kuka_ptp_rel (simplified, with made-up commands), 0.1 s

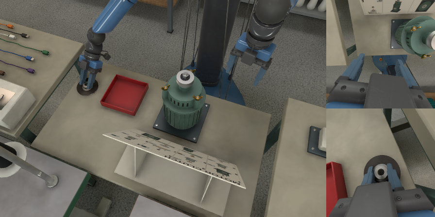R joints 60 13 34 61 -28 -91, 376 -544 26, 60 -22 -77, -34 -94 0, 33. L joints -20 3 114 0 -111 -2, 435 84 317, 10 -4 -99, -38 -93 0, 80. Torso joints 844. Base. Camera 938 -45 914, -49 -13 -86, -20 98 -3

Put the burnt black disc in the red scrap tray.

R: PTP_REL {A1 -0.01, A2 -0.81, A3 1.96, A4 -1.80, A5 -0.56, A6 2.05}
R: GRIP(0.5)
